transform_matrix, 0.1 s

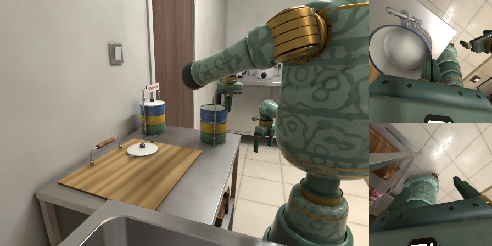R 362 -196 772, 0 0 -100, 0 -100 0, 110. L 430 19 997, 0 1 -100, -61 -79 -1, 3. Base. Camera -239 749 1251, 77 -56 -31, -59 -81 0
right matrix: 1.000 0.000 -0.001 0.362 0.000 -1.000 0.000 -0.196 -0.001 0.000 -1.000 0.772; gripper: 0.110
left matrix: 0.789 -0.615 -0.005 0.430 -0.615 -0.789 0.012 0.019 -0.011 -0.006 -1.000 0.997; gripper: 0.003
base: 0.000 0.000 0.000

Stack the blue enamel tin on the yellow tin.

right matrix: 1.000 0.000 0.000 0.362 0.000 -1.000 0.000 -0.196 0.000 0.000 -1.000 0.772
left matrix: 0.789 -0.614 -0.002 0.429 -0.614 -0.789 0.014 0.019 -0.010 -0.010 -1.000 0.989; gripper: 0.000
